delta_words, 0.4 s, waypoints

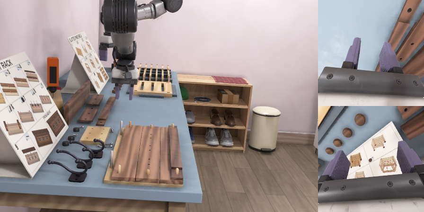R -218 283 1949, 0 100 0, -50 0 -87, 94. L -110 361 1505, 0 100 0, -100 0 1, 39. Base. Camera 462, 2 25 97, 100 -6 0

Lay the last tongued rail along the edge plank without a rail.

R right 0 L left 77 down 3 away 139 tipaway 0 B500500500
